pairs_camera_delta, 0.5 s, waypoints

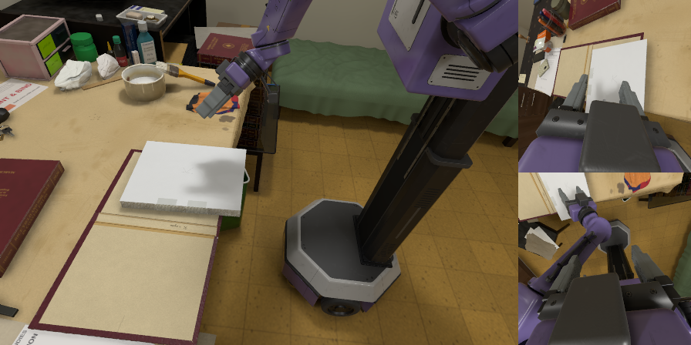R 43 -421 553, -9 69 72, 8 -71 70, 94. L -122 -144 697, -71 68 16, 3 -20 98, 60. Camera 595, 9 -69 -72

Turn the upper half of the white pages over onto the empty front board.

R: position x=+0 y=+0 z=+0 | L: position x=-16 y=-5 z=+43 rotation rx=-5.4 ry=-2.3 rz=-0.6 grip=-5
